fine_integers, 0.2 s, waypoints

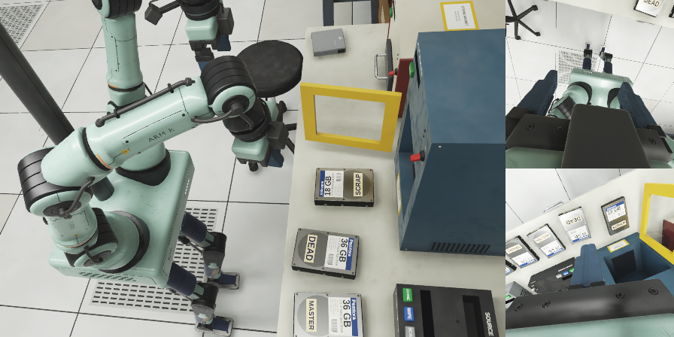R 397 -72 357, 15 15 -98, 19 97 18, 0. L 275 112 422, 0 0 -100, 0 -100 0, 94. Camera 518 -506 981, -21 54 -82, 98 13 -16
39715,-7157,35722,3029,29845,2467,0,27531,11246,42171,31412,18,6,9400

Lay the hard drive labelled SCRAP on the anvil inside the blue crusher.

42485,-3369,30667,4860,28485,4402,5,27536,11243,42168,31412,16,1,9400
